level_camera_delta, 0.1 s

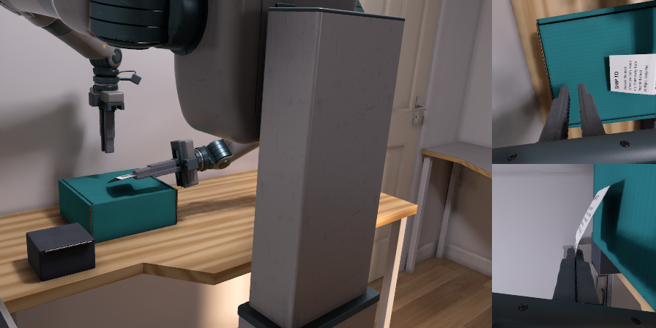R -260 383 1189, -78 9 -62, 17 98 -8, 0. L -375 349 1314, 0 100 0, 63 0 -78, 14. Base. Camera 547, 2 27 96, 100 -6 0

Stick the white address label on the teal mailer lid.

R477505538500500500499 L500500500 B500500500
